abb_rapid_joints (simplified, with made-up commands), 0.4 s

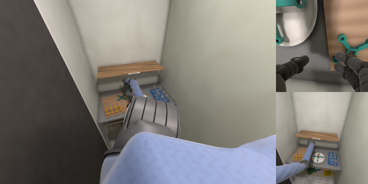R joints 7 43 51 59 -52 -75 -31, 460 -1109 902, 5 -32 -95, 90 43 -10, 61, tips 0 -43 176, 15 41 178, -15 41 178. Torso joints 931. Base. Head -77 38. Camera 73 -96 1759, 18 -76 -62, -97 -23 0
MoveAbsJ [6.6,42.9,51.4,59.5,-52.3,-74.8,-31.3], v10, fine, tool0;
g_MoveTo 61.2;
Set_thumb [0.0,-42.5,176.2];
Set_index [15.2,41.0,177.8];
Set_middle [-15.2,41.4,178.3];
Set_torso [930.7];
Set_base [0.0,0.0,0.0];
Set_head [-77.0,38.0];

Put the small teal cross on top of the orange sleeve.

MoveAbsJ [20.1,45.6,43.9,43.1,-48.5,-75.1,-33.0], v300, fine, tool0;
g_MoveTo 61.6;
Set_thumb [0.0,-42.6,176.2];
Set_index [15.2,41.0,177.7];
Set_middle [-15.2,41.5,178.3];
Set_base [0.1,-0.1,0.0];
Set_head [-76.9,38.0];
